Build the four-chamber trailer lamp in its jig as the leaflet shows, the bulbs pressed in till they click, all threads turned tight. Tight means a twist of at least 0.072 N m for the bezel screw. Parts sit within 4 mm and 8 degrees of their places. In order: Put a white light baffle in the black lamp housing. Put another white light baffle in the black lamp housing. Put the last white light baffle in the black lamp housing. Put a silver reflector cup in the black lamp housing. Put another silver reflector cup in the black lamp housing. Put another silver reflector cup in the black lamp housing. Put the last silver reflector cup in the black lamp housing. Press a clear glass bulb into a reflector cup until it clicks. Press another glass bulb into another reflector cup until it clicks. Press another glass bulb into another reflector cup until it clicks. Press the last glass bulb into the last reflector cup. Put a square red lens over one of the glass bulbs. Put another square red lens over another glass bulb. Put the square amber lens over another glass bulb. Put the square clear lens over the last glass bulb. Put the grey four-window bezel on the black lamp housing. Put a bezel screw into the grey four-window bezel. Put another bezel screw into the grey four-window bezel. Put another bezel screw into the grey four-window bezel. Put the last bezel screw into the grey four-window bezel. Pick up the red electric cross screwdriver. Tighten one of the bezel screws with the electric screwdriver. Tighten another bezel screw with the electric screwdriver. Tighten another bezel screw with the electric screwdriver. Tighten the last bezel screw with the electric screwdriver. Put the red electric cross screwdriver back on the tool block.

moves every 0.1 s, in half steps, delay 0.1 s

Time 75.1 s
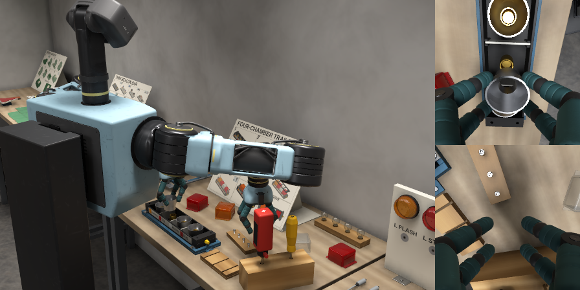C519 R528680578500600500599500512030t518477631i519523631m481523631r481476631e545604506 L460683631499600501421500439030t519523630i519477631m481476631r481524631e390595644

hold
L500502496
hold
hold
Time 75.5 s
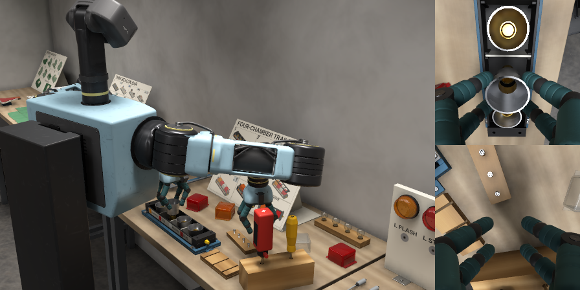C519 R528680578500600500599500512030t518477631i519523631m481523631r481476631e545604506 L461684629500600500420500441030t519523630i519477631m481476631r481524631e394597644

hold
hold
L496498500
L496498502
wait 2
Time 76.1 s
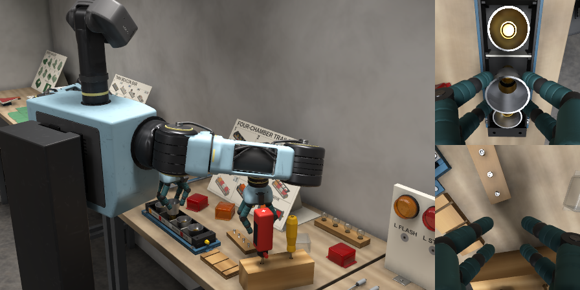C519 R528680578500600500599500512030t518477631i519523631m481523631r481476631e545604506 L461684629500600500420500441030t519523630i519477631m481476631r481524631e394597644

hold
hold
L498516498
L498534498
L498550498e522522495
